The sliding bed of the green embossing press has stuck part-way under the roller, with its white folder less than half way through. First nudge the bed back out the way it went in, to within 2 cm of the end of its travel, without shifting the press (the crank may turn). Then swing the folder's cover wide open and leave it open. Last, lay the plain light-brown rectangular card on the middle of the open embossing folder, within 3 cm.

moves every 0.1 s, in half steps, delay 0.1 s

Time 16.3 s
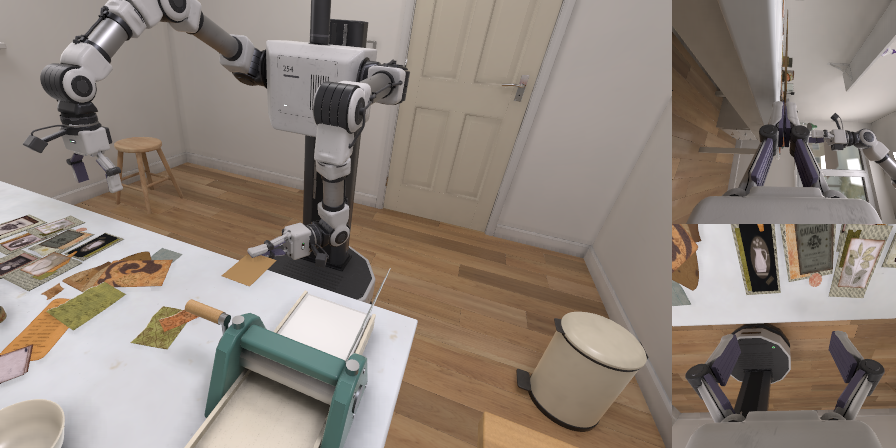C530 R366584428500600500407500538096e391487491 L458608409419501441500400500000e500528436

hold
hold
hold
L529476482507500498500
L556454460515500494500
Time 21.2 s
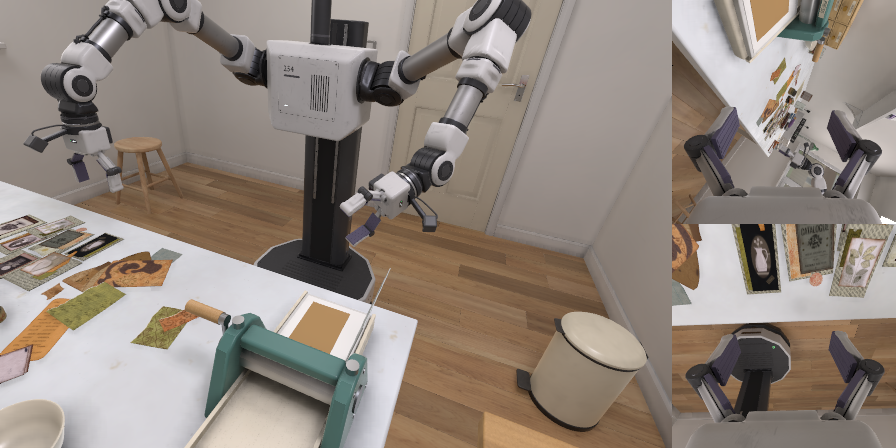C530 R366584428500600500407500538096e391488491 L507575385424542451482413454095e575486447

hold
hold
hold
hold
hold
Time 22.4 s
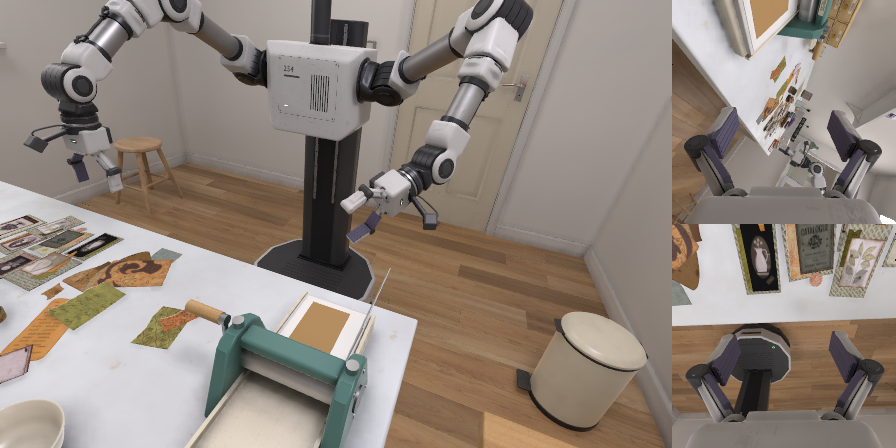C530 R366584428500600500407500538096e391488491 L506575385424542451481413454095e575486447

done
